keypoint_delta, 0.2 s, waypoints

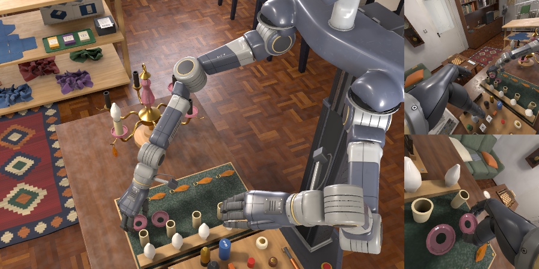R -205 1192 770, 0 100 0, -57 0 -82, 50, tips 15 15 124, 24 80 126, 6 80 126, -10 40 62, -21 39 57. L 112 786 537, -13 91 40, 98 16 -6, 96, tips 15 12 123, 21 -106 124, 4 -106 125, -13 -107 122, -28 -104 102. Base. Camera 1217, 0 72 70, 100 0 0

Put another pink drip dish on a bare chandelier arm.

R496464505492500489509500513t501515498i499491499m500491499r500500497l501501498 L500500500 B500499500
